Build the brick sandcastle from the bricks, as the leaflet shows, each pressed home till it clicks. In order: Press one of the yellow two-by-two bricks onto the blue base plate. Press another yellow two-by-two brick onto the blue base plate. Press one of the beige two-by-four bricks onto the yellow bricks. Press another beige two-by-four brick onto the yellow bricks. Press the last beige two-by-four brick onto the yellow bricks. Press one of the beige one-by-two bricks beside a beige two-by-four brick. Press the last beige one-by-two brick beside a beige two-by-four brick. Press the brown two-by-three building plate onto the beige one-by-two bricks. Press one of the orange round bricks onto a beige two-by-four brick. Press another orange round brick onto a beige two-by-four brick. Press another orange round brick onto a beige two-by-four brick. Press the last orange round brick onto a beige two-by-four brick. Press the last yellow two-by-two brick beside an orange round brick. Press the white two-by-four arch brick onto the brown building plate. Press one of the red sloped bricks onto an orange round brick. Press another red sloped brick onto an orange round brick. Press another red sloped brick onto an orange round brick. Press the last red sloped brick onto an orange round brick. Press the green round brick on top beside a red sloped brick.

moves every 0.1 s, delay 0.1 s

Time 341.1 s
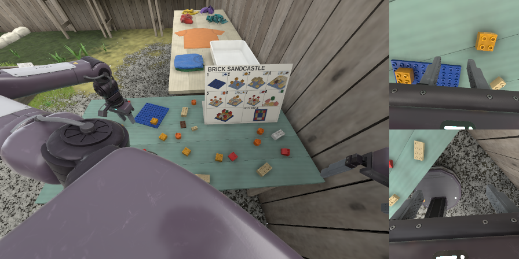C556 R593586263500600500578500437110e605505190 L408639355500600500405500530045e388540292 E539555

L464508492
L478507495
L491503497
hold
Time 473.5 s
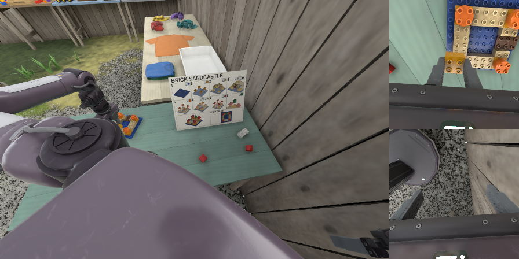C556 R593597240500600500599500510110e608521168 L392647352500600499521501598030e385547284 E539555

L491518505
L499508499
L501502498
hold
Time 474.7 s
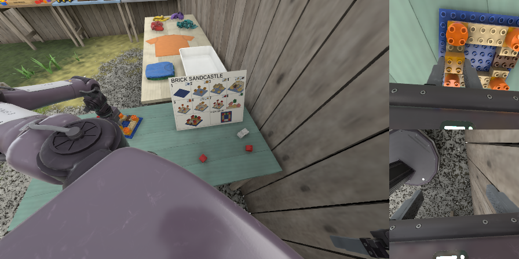C556 R593597240500600500599500510110e608521168 L389656355500600500519501598030e387549292 E539555

L500508499
L500507499
L500504499
L500501499
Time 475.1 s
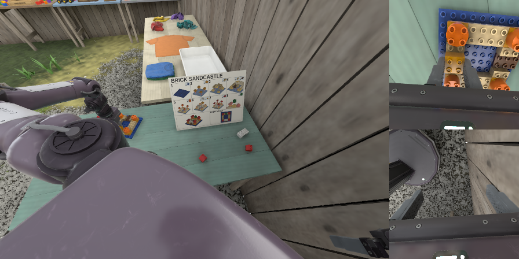C556 R593597240500600500599500510110e607521169 L388657356500600500519500598030e387549293 E539555

L500500499
hold
hold
L500500498501500500515
hold
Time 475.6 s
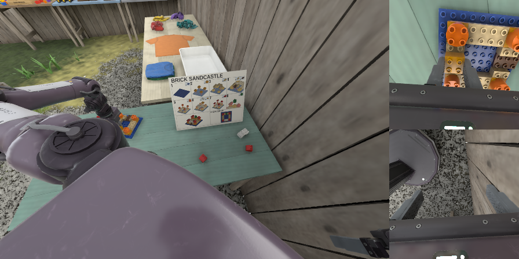C556 R593597240500600500599500510110e608521168 L389657355500600500519500598030e387549292 E539555

L500500498500500500500
hold
hold
hold
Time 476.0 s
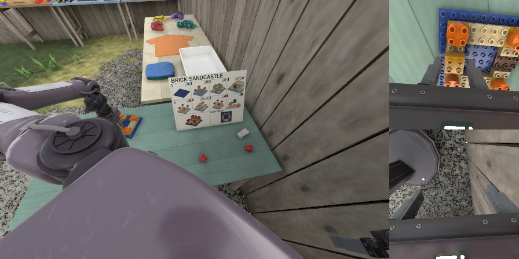C556 R593597240500600500599500510110e608521168 L389657355500600500519500598045e387549292 E539555

L500497499
L500486499e498502494
L502477498
L515482497500498500500
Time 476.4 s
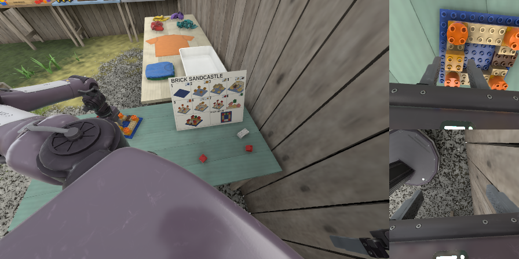C556 R593597240500600500599500510110e608521168 L389654355500600500519500598045e386550290 E539555

L530492494500496500500
L548496492500494500500
L562497489500492500500
L568498489500492500500e503507513
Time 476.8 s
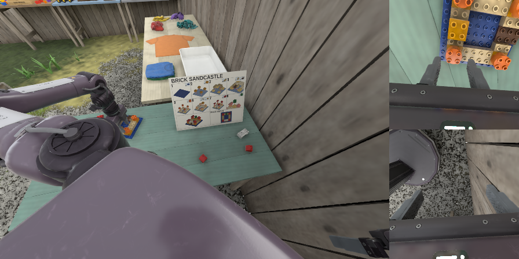C556 R593597240500600500599500510110e608521168 L405650353500600500511500599045e386549289 E539555

L568499489500492499500e507508520
L567500490500491499500e510506527
L568501491500491500500e516503538
L568501492500491500500e522502544
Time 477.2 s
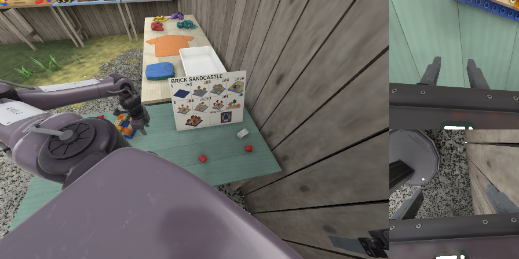C556 R593598240500600500599500510110e608521168 L435651349500600500499500600045e388552297 E539555

L568501493500491499500e529502548
L569501495500491499500
L569501496500491500500
L568501497500491500500e551499549
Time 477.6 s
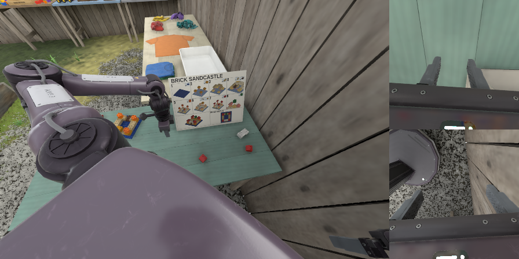C556 R592597240500600500599500510110e608521168 L466651347500600500485500599045e401553318 E539555

L568502497500491499500e559498543
L568502499500491499500e562501536
L568503499500491500500e564506529
Re501501501 L568503500500491500500e566506522
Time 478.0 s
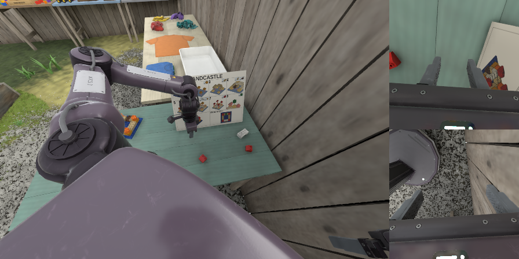C556 R592598240500600500599500510110e607521168 L495653346500600500472500596045e425553337 E539555

L568503501500491499500e568506515
L568502503500491499500e567505508
L568502504500491499500
L567503505501492500500
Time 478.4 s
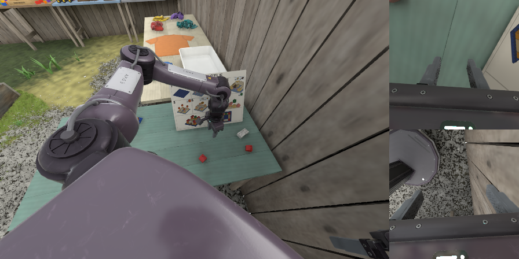C556 R592597240500600500599500510110e607521168 L526654348500600500458500591045e455555344 E539555

L567504506501492500500
L566504507500492499500
L562504507500492499500e571504470
L551503506501493499500e562502466
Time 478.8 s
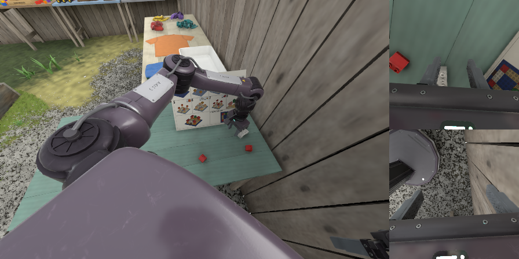C556 R592597240500600500599500510110e607521168 L555656351499600499447501585045e484559339 E539555

L538501506501495499500e549506465
L519501503
L505499502
hold
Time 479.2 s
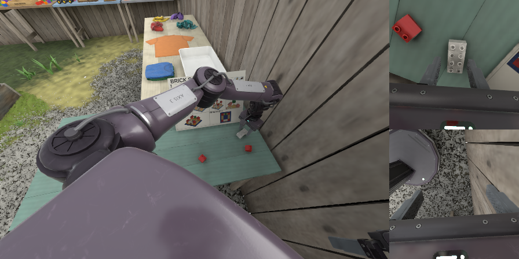C556 R592598240500600500599500510110e607522168 L569658353500600499442500581045e505561326 E539555

hold
hold
L499499499
L499502499
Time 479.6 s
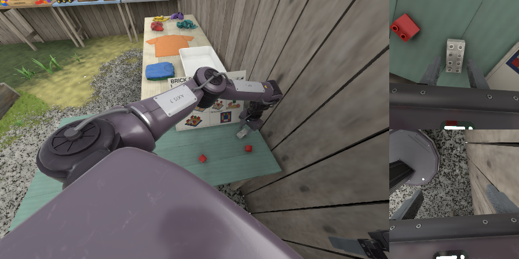C556 R592598240500600500599500510110e607522168 L569658353500600500442500582045e506561326 E539555

L497509500
L497514500
L497513500
L498509499
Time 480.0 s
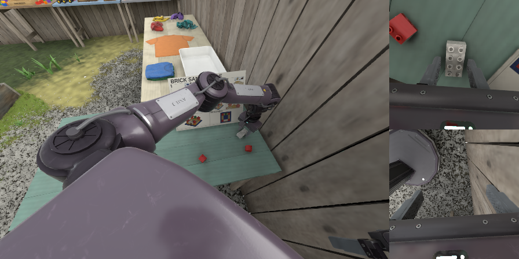C556 R592598240500600500599500510110e607522168 L569662353500600500442500582045e507564324 E539555

hold
hold
hold
hold
hold
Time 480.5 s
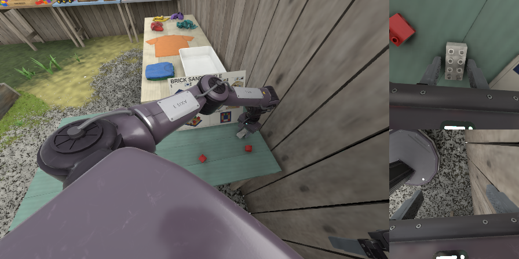C556 R592598240500600500599500510110e607522168 L569664353500600500442500582045e508566323 E539555

L497499499
L496499499
L495499499
hold
hold
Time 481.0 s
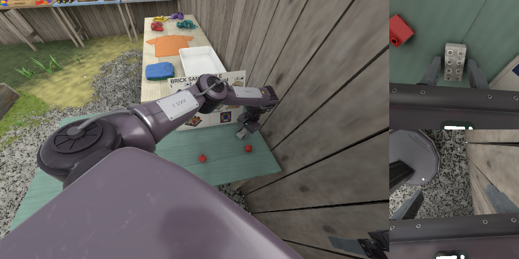C556 R592598240500600500599500510110e607522168 L569664353500600500442500582045e506565324 E539555

L498499500500500500460
L498499500500500500460
L498499499500500500460
hold
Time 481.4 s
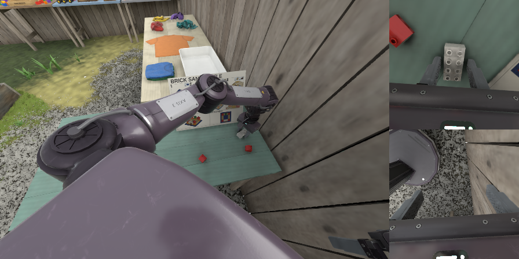C556 R592598240500600500599500510110e607522168 L569664353500600500442500582045e507565324 E539555

L498499499500500500460
L498499499500500500469
hold
L498496499
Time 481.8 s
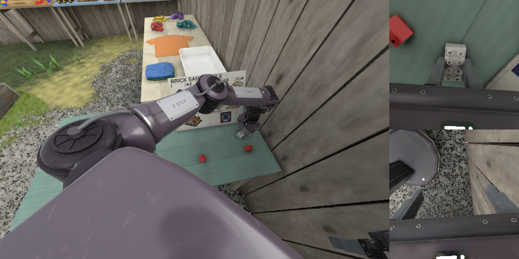C556 R592598240500600500599500510110e607522168 L569664353500600500442500582031e507565323 E539555

L497491499
L490486499500501500500
L479483499500503500500
L465479499500505499500
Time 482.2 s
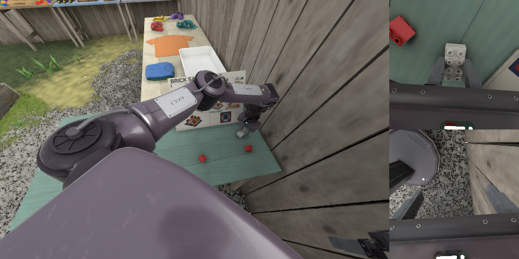C556 R592598240500600500599500510110e607522168 L567661353500600500443500582031e504563327 E539555

L451475499500506500500
L443475498500507500500e441480527
L439478498500508500500e439480520
L437481498500508500500
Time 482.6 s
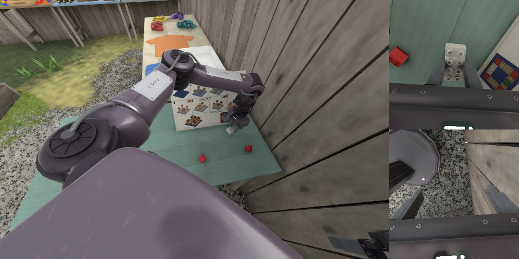C556 R592598240500600500599500510110e607522167 L549651353500600501450499587031e480554340 E539555

L436484499501508499500
L436486500502508499500
L436488500503508499500
L436489500504508499500
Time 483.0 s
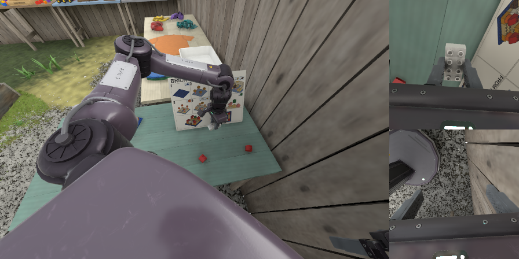C556 R592597240500600500599500510110e607522168 L521643352502600503461498592031e450549344 E539555

L436490501504508500500
L435492503504508501500e440499474
L435494505504508502500
L435496506503508503500
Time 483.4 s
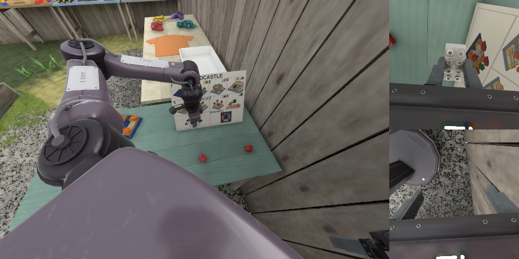C556 R592597240500600500599500510110e608522168 L493639353504600509473492596031e421548335 E539555

L435498508501508503500
L436500510500508503500
L436502512499508504500
L437504513498508504500
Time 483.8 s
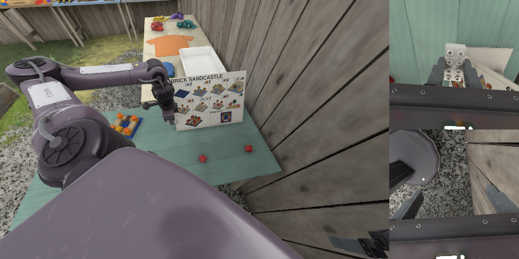C556 R592598240500600500599500510110e608522168 L465638357502599511486489598031e400553317 E539555

L439506515497508503500
L438508516496508502500
L439508517496508501500
L440510518497508500500
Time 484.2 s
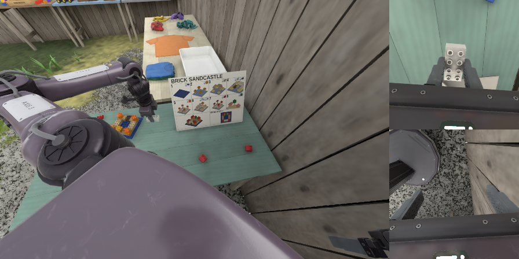C556 R592598240500600500599500510110e608522168 L437641364499600506498494600031e392554305 E539555

L441511519497508500500
L441512520498508500500
L442512521499509500500
L449511518500508500500
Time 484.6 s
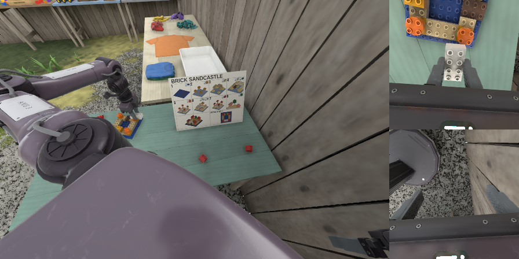C556 R592598240500600500599500510110e608522168 L410647372500600501510499600031e392553305 E539555

L461508514500506500500
L476504508
L491501502
L499499499
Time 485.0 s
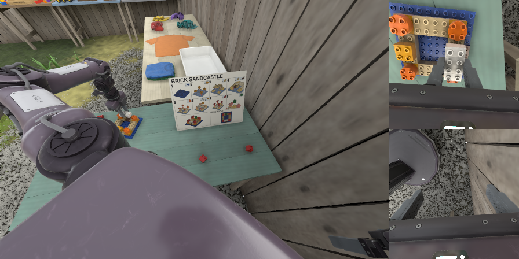C556 R593598240500600500599500510110e608522168 L393651378501600500519500598031e396552310 E539555

hold
hold
hold
hold
L502499499
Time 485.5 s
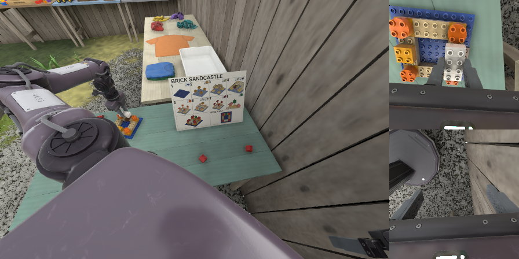C556 R593598240500600500599500510110e608522168 L392651379500600500519500598031e396552311 E539555

L503499499
hold
hold
hold
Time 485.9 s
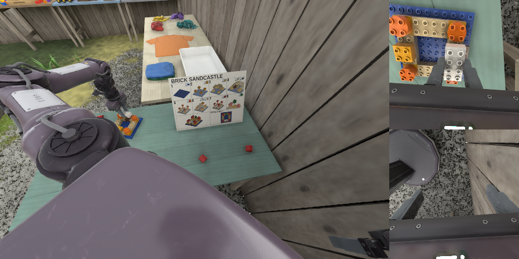C556 R593598240500600500599500510110e608522168 L393651379500600500519500598031e396552311 E539555

L500504499500501500500
L500509499
L500507499
hold
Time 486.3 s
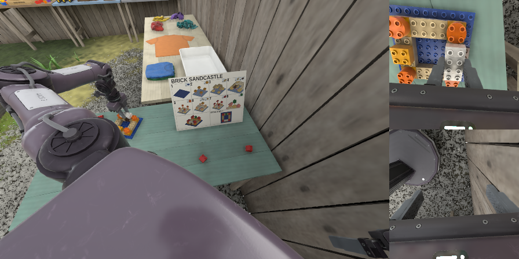C556 R593598240500600500599500510110e608522168 L393653379500600500519500598031e397552312 E539555

hold
hold
hold
L500503498
L500508498
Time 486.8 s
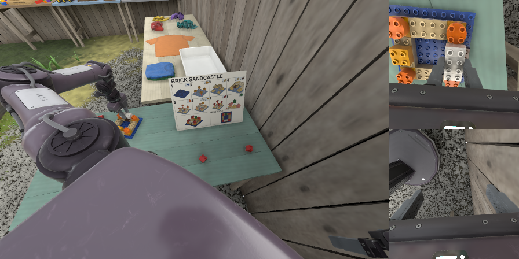C556 R593598240500600500599500510110e608522168 L393654379500600500519500598031e397552312 E539555

L500508499
L500505499
L500504499
L500506498
